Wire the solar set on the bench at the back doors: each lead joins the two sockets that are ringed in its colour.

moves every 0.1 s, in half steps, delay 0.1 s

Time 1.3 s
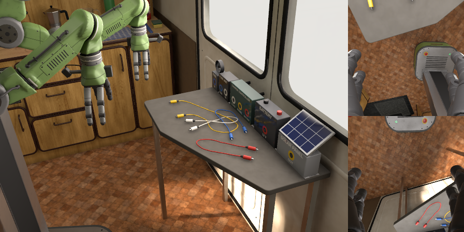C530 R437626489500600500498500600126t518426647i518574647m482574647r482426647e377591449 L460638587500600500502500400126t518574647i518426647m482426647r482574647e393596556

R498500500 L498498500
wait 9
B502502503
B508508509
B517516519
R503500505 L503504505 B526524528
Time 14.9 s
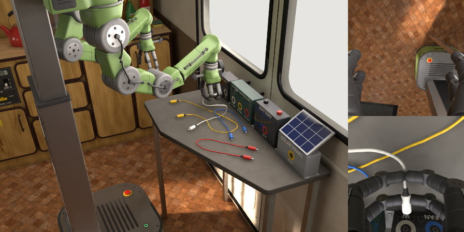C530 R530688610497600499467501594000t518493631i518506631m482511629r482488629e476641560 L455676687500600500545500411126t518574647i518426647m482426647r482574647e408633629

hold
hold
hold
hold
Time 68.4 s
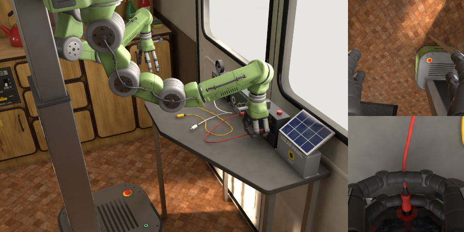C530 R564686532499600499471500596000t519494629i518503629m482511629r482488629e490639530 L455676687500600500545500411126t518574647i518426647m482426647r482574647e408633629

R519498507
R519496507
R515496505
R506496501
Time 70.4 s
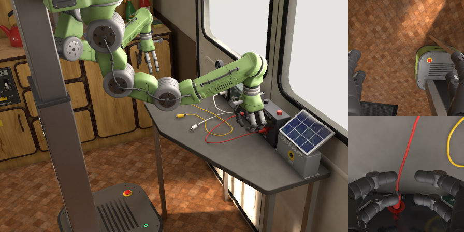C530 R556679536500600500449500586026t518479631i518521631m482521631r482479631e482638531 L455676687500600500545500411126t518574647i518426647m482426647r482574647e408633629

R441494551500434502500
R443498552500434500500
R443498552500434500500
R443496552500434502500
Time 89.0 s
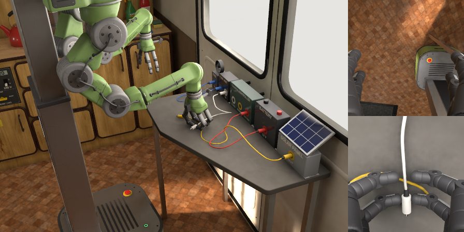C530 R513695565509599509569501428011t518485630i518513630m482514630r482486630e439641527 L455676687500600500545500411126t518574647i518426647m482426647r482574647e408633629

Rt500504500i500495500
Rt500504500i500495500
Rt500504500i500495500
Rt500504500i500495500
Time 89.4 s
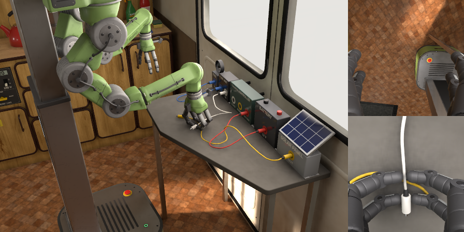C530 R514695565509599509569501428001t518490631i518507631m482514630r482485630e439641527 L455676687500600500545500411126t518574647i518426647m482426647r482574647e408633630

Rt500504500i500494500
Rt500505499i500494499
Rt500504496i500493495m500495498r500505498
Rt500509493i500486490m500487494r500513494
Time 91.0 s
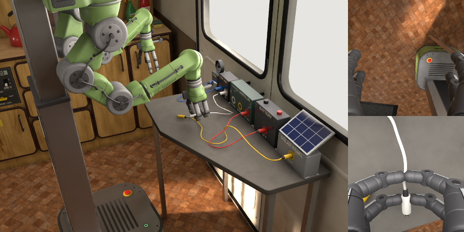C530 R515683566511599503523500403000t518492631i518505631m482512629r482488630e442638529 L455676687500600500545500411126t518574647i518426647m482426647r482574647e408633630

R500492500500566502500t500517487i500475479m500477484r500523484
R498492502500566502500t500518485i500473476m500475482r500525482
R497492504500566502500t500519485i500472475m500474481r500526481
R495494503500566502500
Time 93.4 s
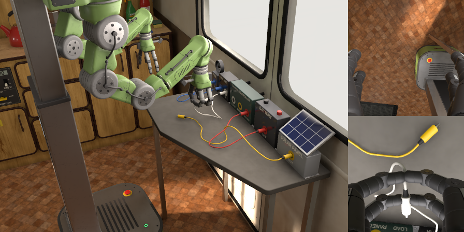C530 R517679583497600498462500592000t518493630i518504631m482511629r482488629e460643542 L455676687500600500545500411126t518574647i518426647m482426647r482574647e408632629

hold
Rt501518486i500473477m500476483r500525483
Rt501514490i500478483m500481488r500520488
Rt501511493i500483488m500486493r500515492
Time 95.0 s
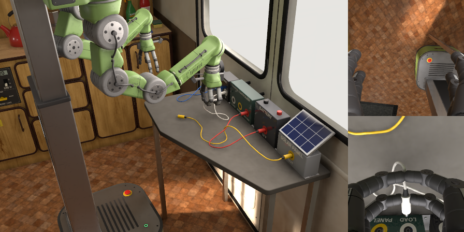C530 R530683589495600498469501595000t518493631i518504631m482511629r482488630e471639548 L456676687500600500545500411126t518574647i518426647m482426647r482574647e408632629

R539520512t500517487i500475479m500477484r500524483
R529518509t500519485i500473476m500475482r500526481
R515510505i500472475m500474481r500527480
Rt500518486i500473477m500476483r500525482
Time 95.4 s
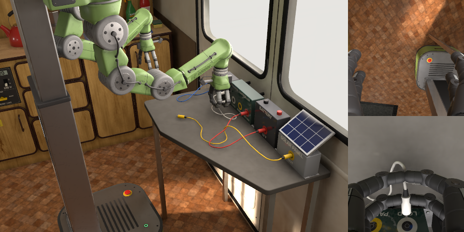C530 R537687591495600498469501595000t518493631i518504631m482511629r482488630e477638551 L455676687500600500545500411126t518574647i518426647m482426647r482574647e408632629

Rt500514489i500477483m500481488r500520487
Rt500511493i500482488m500486493r500515492
Rt500510494i500484490m500488494r500513493
R500500500e506510503
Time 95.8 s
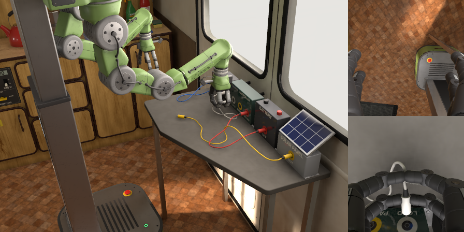C530 R537687591495600498469500595000t518493631i518504632m482511629r482488630e476638551 L455676687500600500545500411126t518574647i518426647m482426647r482574647e408632629

R510502502500498500500t500510493i500484489m500487493e511510506
R517502505500498498500r500514492e517500507
R519498505
R515500505
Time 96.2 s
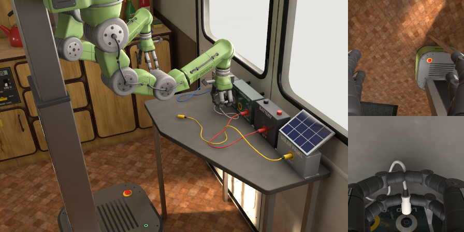C530 R540687592496600498468501595000t518493631i518504632m482511629r482487630e479639552 L455676687500600500545500411126t518574647i518426647m482426647r482574647e408633629

R512498502
R508496501
R506492501
R504490499t500511492i500483488m500486492r500515491
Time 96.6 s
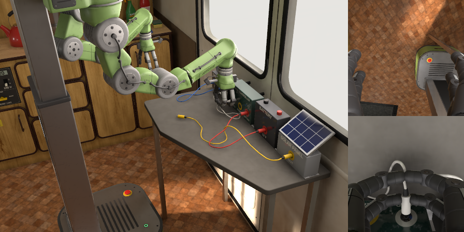C530 R542687593496600498468501595000t518493631i518504632m482511629r482487631e481638553 L455676687500600500545500411126t518574647i518426647m482426647r482574647e408633629

R506492499t500513491i500480485m500483490r500518489
R508496501t500515489i500478482m500480487r500521486
R512496504t500517487i500475479m500478485r500523483
R517494505t500518485i500473476m500476482r500525481
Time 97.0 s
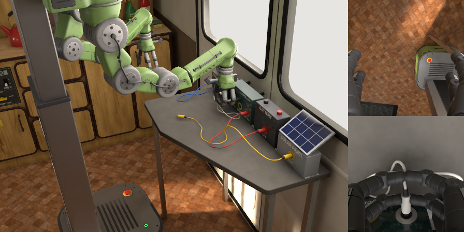C530 R543687593496600498468501595000t518493631i518504632m482511629r482488630e481637554 L455676687500600500545500411126t518574647i518426647m482426647r482574647e408633629

R522494504t500520484i500471474m500474481r500528479
R526492504
R525492506r500527479
R522492504
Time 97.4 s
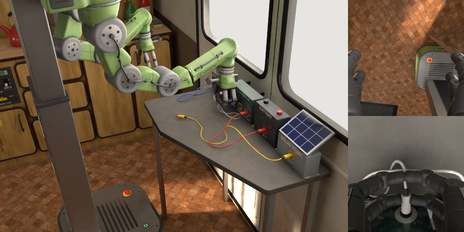C530 R544686594496600498468501595000t518493631i518504631m482511629r482488630e483637554 L455676687500600500545500411126t518574647i518426647m482426647r482574647e408633630

R508498499
R498498498
R498498498
R498500498
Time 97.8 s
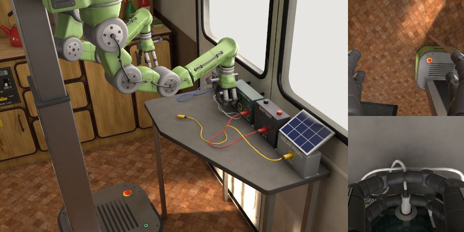C530 R544686593496600498468501595000t518493631i518504631m482511629r482488630e482637554 L456676687500600500545500411126t518574647i518426647m482426647r482574647e408633630

hold
hold
R502498498t500519484r500527480
Rt500513489i500480483m500481488r500520486
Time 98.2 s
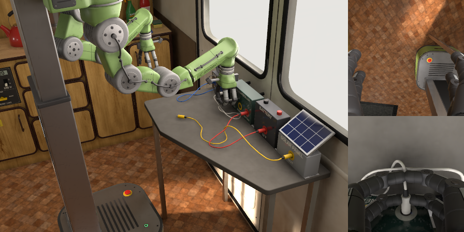C530 R544686593496600498468501595000t518493631i518504631m482511629r482488630e482637554 L455676687500600500545500411126t518574647i518426647m482426647r482574647e408633629

Rt500499497i500498494m500495497r500506496
R500496498500498500500t500490499i500512499m500506501r500495500
R491476494500494500500t500488501i500515500m500508502r500493501
R479454491502486500500t500494502i500510502m500502502r500499501
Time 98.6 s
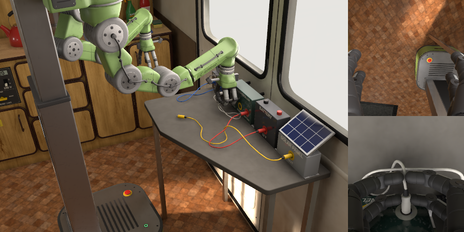C530 R543684593496600498466501594012t518485630i518513630m482515630r482484630e482637554 L455676687500600500545500411126t518574647i518426647m482426647r482574647e408633629

R466458484502466500500t500495501i500507501m500504501r500496501
R457474479500446500500t500493500i500508500m500508500r500492500
R457488477500436500500t500492500i500508500
R461494479500434500500
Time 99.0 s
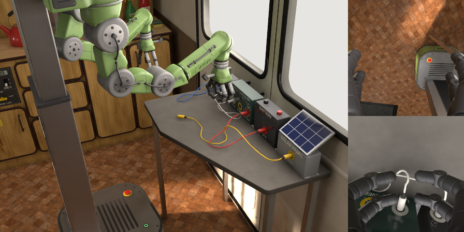C530 R536678589498600498435500576029t518477631i518522631m482522631r482477631e474635550 L455676687500600500545500411126t518574647i518426647m482426647r482574647e408633629

R463498480500434500500t500498500
R462500482500434500500
R464500482500434500500
R466500482500434500500
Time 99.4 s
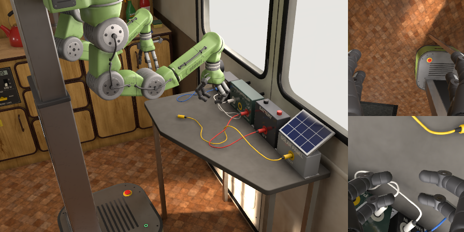C530 R528678585500600497407501536034t518475631i518525631m482525631r482475631e466635545 L455676687500600500545500411126t518574647i518426647m482426647r482574647e408633629

R468500485502436500500
R468500485502436500500
R470502487500436500500
R472504487500436500500
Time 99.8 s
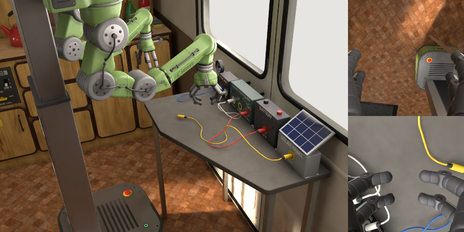C530 R521678582501600498401501489034t518475631i518525631m482525631r482475631e459634541 L455676687500600500545500411126t518574647i518426647m482426647r482574647e408633629

R472504487502434502500
R471502489502434502500
R469504491500436500500
R469504491500434500500e476502486
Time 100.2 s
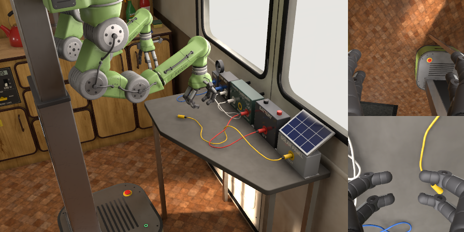C530 R515679580501600499418500443034t518475631i518525631m482525631r482475631e453633537 L455676687500600500545500411126t518574647i518426647m482426647r482574647e408633630

R469504493500434502500e480506487
R470504495502436502500e480504487
R470504495502440500500e480506487
R472504496500446500500e482504489
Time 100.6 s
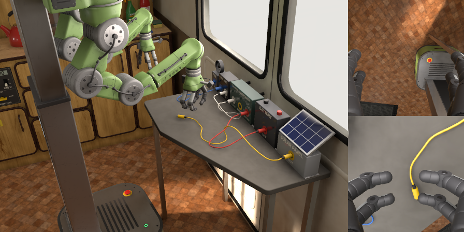C530 R509680579500600500454501411034t518475631i518525631m482525631r482475631e448634534 L455676687500600500545500411126t518574647i518426647m482426647r482574647e408633630

R482502497500468502500e491500494
Re498498500
R498500498
R498500498500500500500
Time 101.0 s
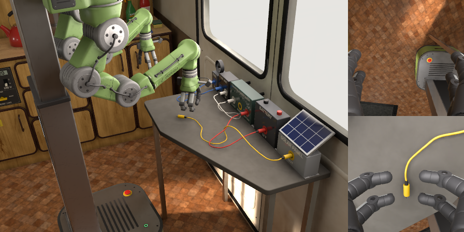C530 R507681579500600500467500406034t518475631i518525631m482525631r482475631e447634533 L455676687500600500545500411126t518574647i518426647m482426647r482574647e408633630

hold
R498500500t500505500i500497500m500497500r500503500
R491514503t500504499i500497499m500497499r500503499
R483532505t500507497i500490496m500491496r500510496
R477546506t500499500i500499500m500499500r500501500
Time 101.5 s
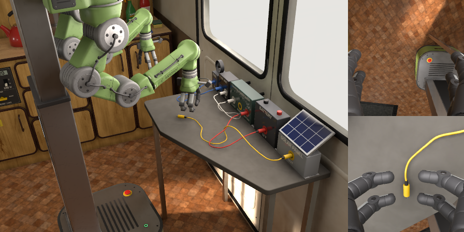C530 R505683579500600500467500406028t518479630i518523630m482522630r482478630e446636532 L455676687500600500545500411126t518574647i518426647m482426647r482574647e408633630

R475550506t500503499i500493498m500493498r500507498
R483546503t500498501i500502502m500502502r500498502
R492536501t500501499i500496499m500497499r500504499
R496522499t500505498i500490497m500491497r500510497
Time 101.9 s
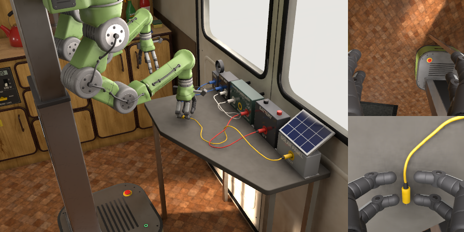C530 R502693580500600500467500406022t518480630i518518630m482518629r482482630e444641530 L455676687500600500545500411126t518574647i518426647m482426647r482574647e408633630

R498512498t500504501i500496501m500497501r500504501
Rt500504502i500497502m500498502r500503502
Rt500503502i500498503m500503503r500497503
Rt500503500i500496501
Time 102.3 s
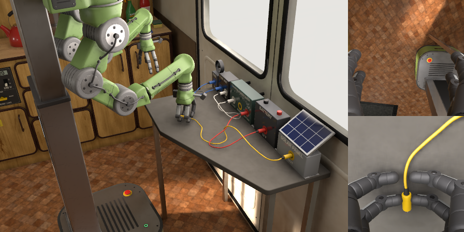C530 R501695580500600500467500406012t518485630i518513630m482515630r482487630e444641530 L455676687500600500545500411126t518574647i518426647m482426647r482574647e408633630

Rt500504500i500495500r500498500
Rt500504500i500495500
R500500500t500504500i500495500m500501500
Rt500504500i500495500
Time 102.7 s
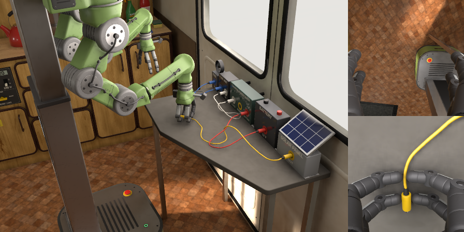C530 R501695580500600500467500406002t518489630i518507631m482516631r482485630e444641530 L455676687500600500545500411126t518574647i518426647m482426647r482574647e408633630

Rt500504500i500495500
Ri500495500
R498502498t500502498i500495497m500495498r500504498
Rt500507494i500487491m500487494r500512494
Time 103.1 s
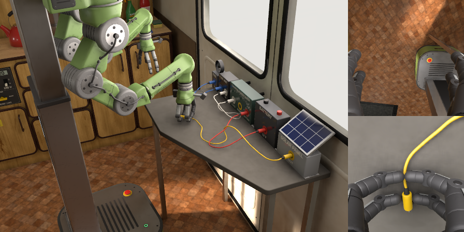C530 R502695581500600500467500406000t518491632i518506632m482517631r482485631e444641530 L455676687500600500545500411126t518574647i518426647m482426647r482574647e408633630

Rt500512490i500481485m500481489r500519489
Rt500513491i500480485m500482489r500518489
hold
R500496498500502500500t501515490i500478483m500481487r500520487
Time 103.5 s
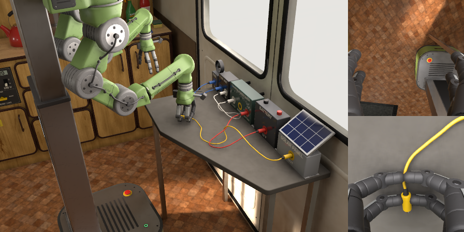C530 R502696580500600500467500406000t518492630i518505630m482512628r482488629e444641530 L455676687500600500545500411126t518574647i518426647m482426647r482574647e408633630

R505474495500514500500t501517487i500474478m500477483r500524483
R512452490500530500500t501518487m500476483r500525483
R517452482500546500500i500473477r500525482
R522462479500558500500t500518487m500475483
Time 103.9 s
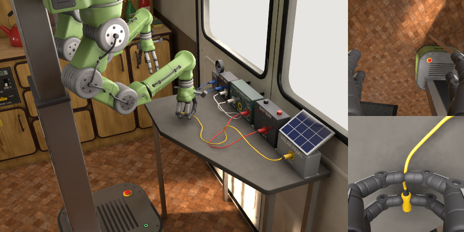C530 R504689579500600500453500412000t519493630i518504630m482512628r482489628e445639531 L455676687500600500545500411126t518574647i518426647m482426647r482574647e408633630

R524472479500564500500
R523482481500566500500
R521490481500566500500
R521494483500564500500
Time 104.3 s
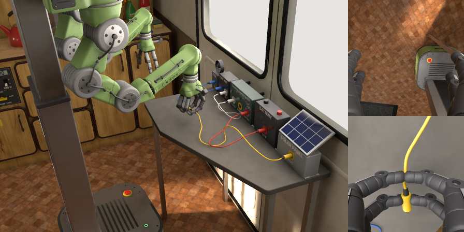C530 R509684575500600501417500444000t519493630i518504630m482512628r482489628e447639532 L455676687500600500545500411126t518574647i518426647m482426647r482574647e408633630

R521496485500564500500
R521496485500564500500
R521496485500564500500
R520496489500564500500
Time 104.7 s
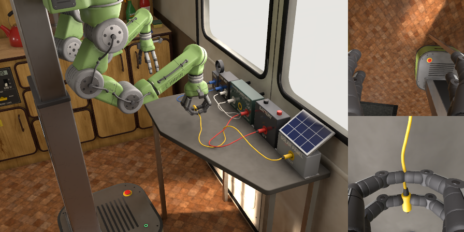C530 R513683572500600501401500489000t519493629i518504629m482512628r482489628e450641533 L455676687500600500545500411126t518574647i518426647m482426647r482574647e408633630

R520498491500564500500i500473478
R522498491502564498500
R525498496502564498500
R529498499500564500500
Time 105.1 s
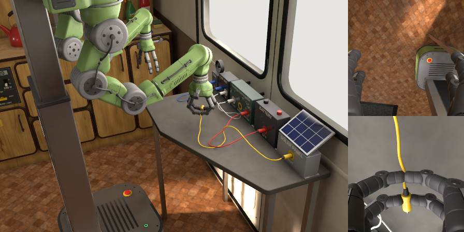C530 R518683570501600502407500537000t519493630i518504630m482512628r482489628e454644535 L455676687500600500545500411126t518574647i518426647m482426647r482574647e408633630

R532500503500564500500i500473477e526500512
R534502505500564498500e526496512
R537504510500566498500t499518485m500475482r500526482e534504516 Le500498500
R542504513500564498500
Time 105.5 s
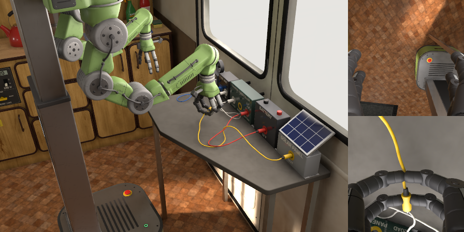C530 R526683571502600501435500576000t519493630i518504630m482512628r482489628e460644538 L455676687500600500545500411126t518574647i518426647m482426647r482574647e408633629

R552506517500558498500
R560508518500550498500
R556510517502530498500
R544508513502512498500
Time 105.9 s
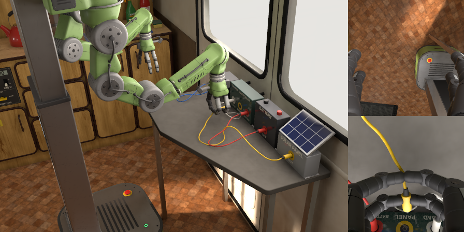C530 R538685575502600500470501596000t518493630i518504631m482512628r482489628e471645543 L455676687500600500545500411126t518574647i518426647m482426647r482574647e408633629

R523504508
R506500501
hold
hold
